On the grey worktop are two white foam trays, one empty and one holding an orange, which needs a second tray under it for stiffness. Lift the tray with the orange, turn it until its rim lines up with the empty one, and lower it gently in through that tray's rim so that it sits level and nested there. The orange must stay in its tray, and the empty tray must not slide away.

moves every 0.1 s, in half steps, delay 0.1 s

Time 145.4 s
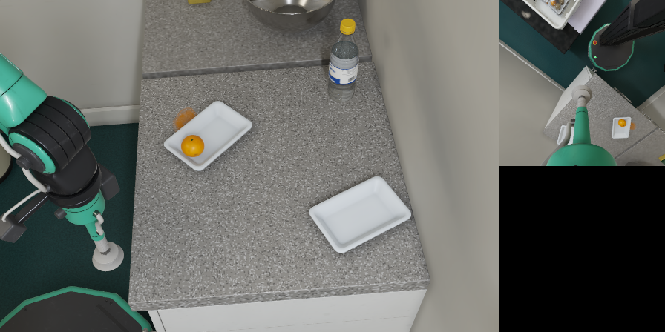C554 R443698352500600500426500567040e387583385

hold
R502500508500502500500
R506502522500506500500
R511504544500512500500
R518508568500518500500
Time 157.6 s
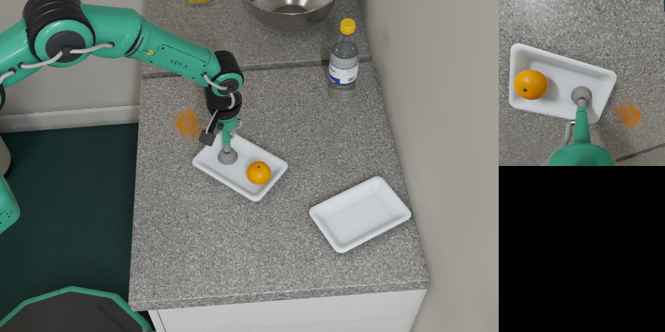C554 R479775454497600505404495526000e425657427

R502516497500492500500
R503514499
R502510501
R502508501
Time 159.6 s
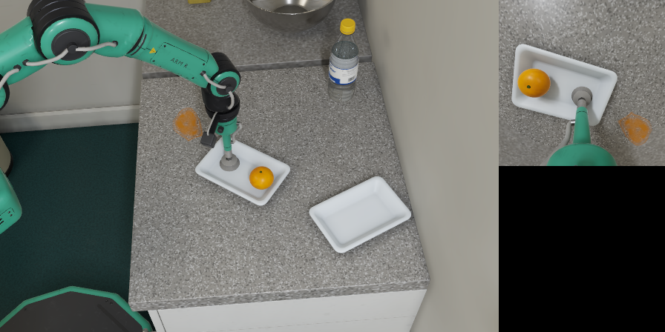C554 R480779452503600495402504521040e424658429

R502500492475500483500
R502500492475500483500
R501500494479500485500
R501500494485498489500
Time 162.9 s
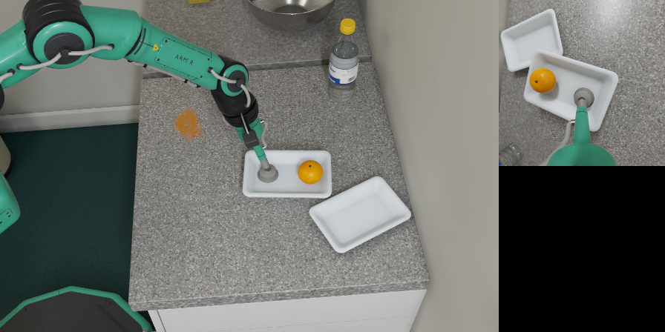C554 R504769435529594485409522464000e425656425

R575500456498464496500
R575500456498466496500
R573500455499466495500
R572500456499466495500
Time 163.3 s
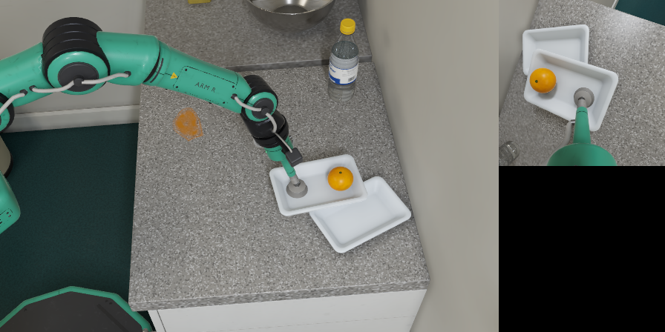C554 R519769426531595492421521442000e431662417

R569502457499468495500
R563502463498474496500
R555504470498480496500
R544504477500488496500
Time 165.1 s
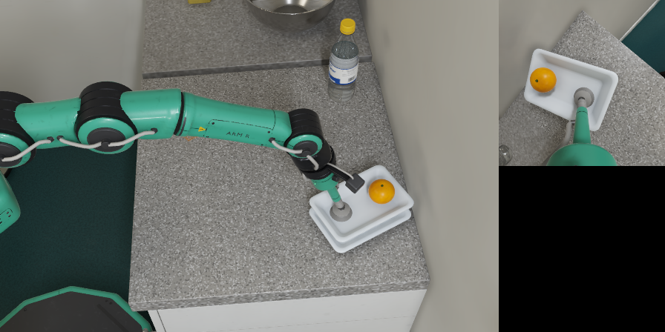C554 R538770413534594501439522424000e439685406

hold
R505504499
R505508499501500498500
R505512499
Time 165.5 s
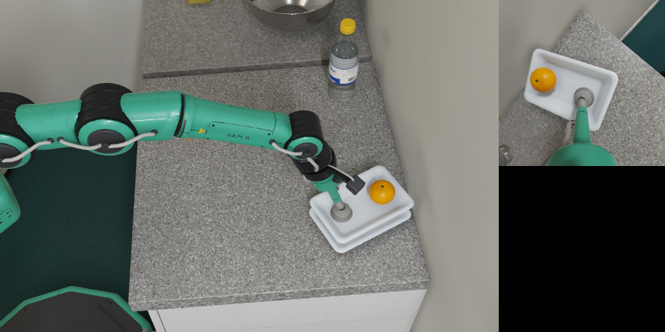C554 R538770413534594501439523424000e439685406

R507512500501500498500
R507512500501500498500
R507512500
R507510500
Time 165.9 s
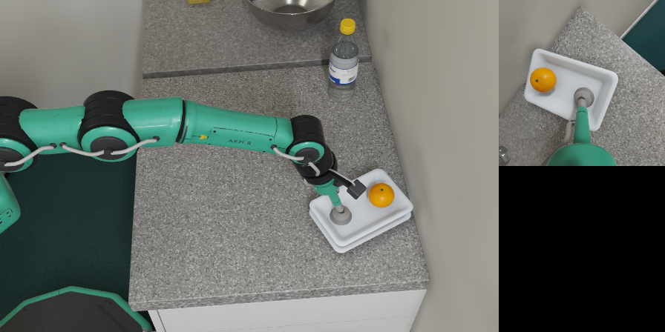C554 R538772412532595502439523424000e439690406

R507512500501500498500
R507512500
R507512500
R509510501
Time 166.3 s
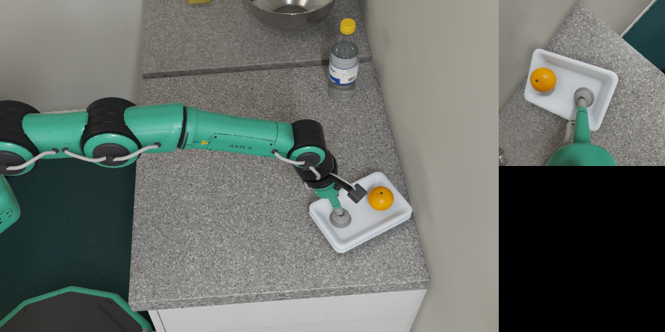C554 R538774412532595503439523424000e439692405

R506512501
R506510501
R508506502
hold
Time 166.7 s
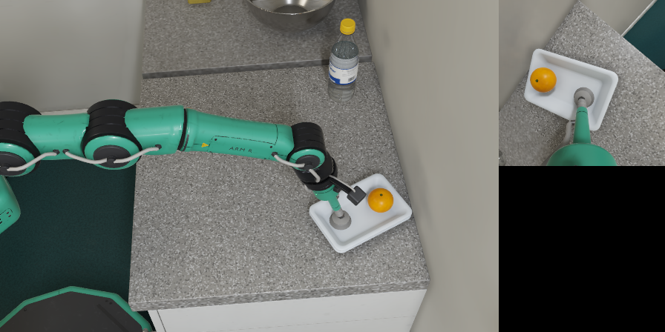C554 R538776412532595503439523424000e439694405

hold
hold
hold
R509504501500500500530
hold
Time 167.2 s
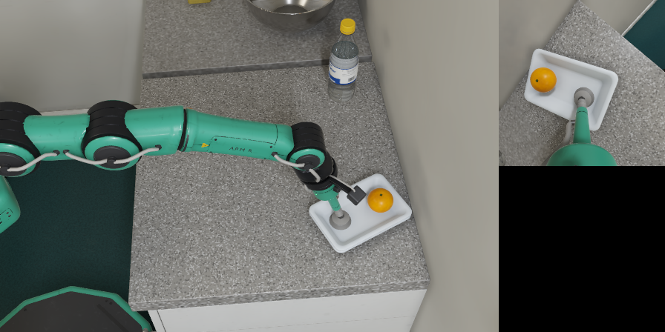C554 R538776412531595503439522424000e439697405

hold
hold
R500500500
R496494500
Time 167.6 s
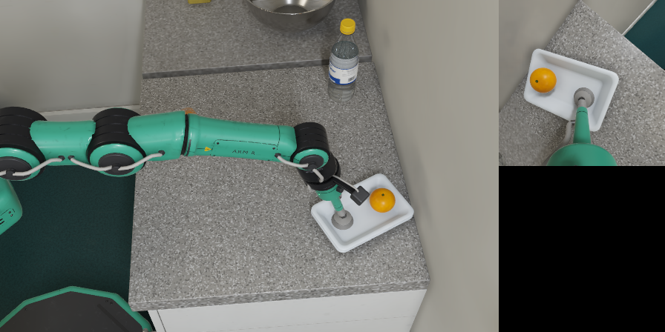C554 R539777412531595502439522424040e439699405

R494488499
R488486497
R485480498
R489468498
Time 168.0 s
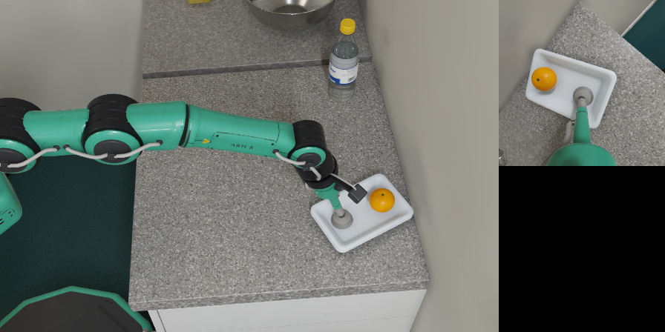C554 R538774412531595502439522424040e439691405

R494452499
R493436500
R484424500
R471414497
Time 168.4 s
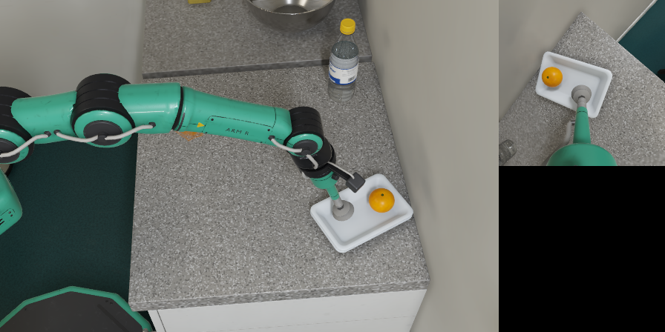C554 R536764412532595503439523424040e438679405

R465420496
R463436497
R467458497
R476472498
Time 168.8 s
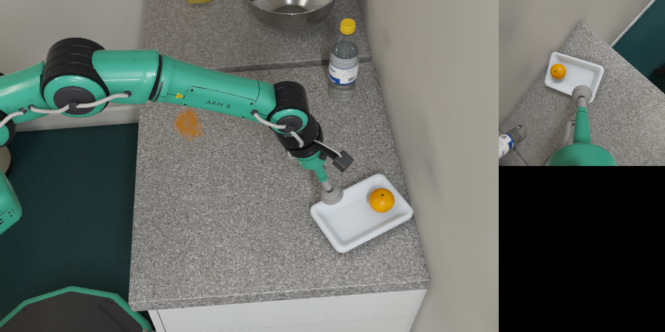C554 R530749412532595503439523424040e433661405

R485484498
hold
R496498500
hold
hold
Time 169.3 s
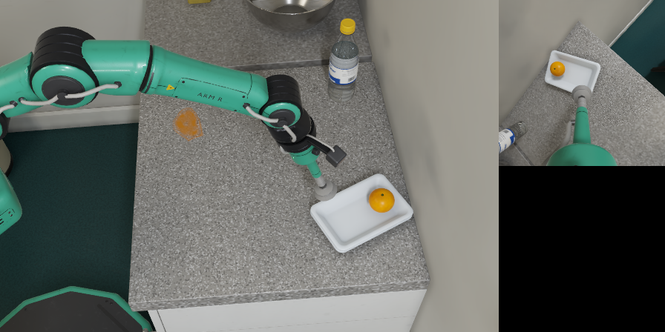C554 R527747412532595502439522424040e430656405

hold
R498496499
R495494497
R492494498
R492496498
hold
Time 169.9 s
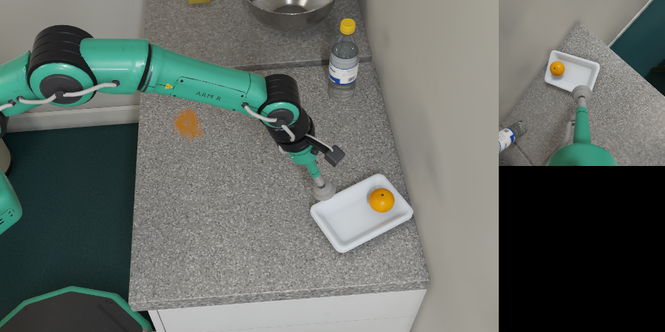C554 R527746411532595502439522424040e430655405

hold
hold
hold
hold
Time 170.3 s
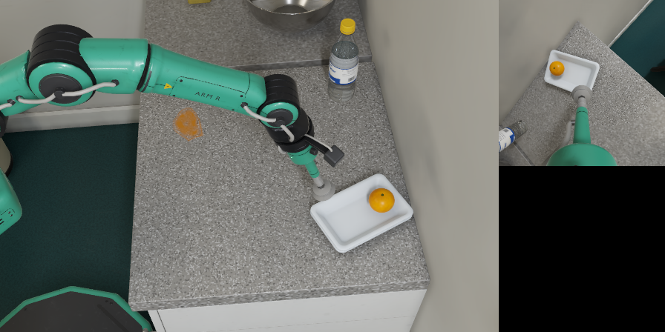C554 R526746411531595502439522424040e430655405

hold
hold
hold
hold
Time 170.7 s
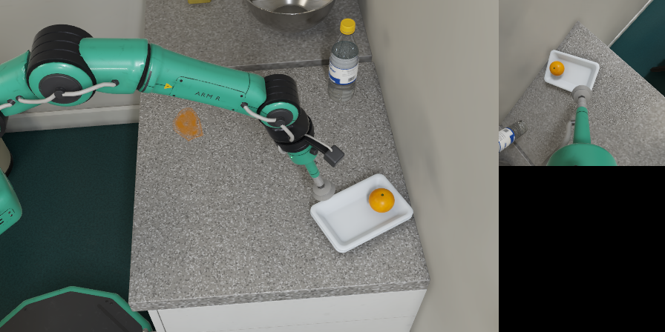C554 R526746411531595502439522424040e430655405

done
